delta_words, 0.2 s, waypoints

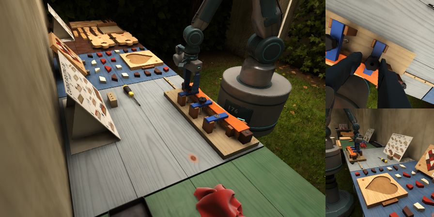R 136 490 891, 0 100 0, -57 0 82, 45. Base. Camera 597, 2 58 82, 100 -3 0

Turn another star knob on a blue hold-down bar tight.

R left 7 near 7 ccw 30 B500500500
